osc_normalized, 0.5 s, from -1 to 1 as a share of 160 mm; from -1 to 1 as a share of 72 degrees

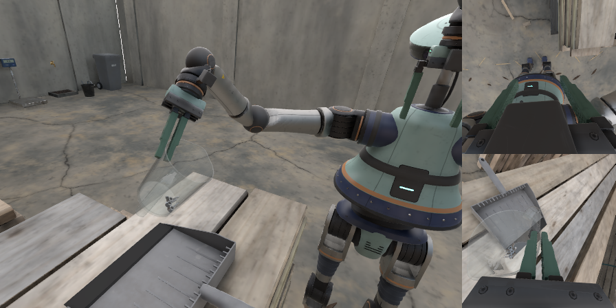R 601 -510 1304, 72 11 -69, 58 -64 50, 7. L 280 -52 1388, 0 0 -100, 0 -100 0, 80. Camera 926 -199 1526, -80 -40 -45, -47 88 5

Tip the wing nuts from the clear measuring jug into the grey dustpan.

[0.578, 0.120, -0.140, -0.317, -0.104, -0.014, 1.00, 0.000, -0.001, 0.000, 0.000, 0.000, 0.000, -1.00]
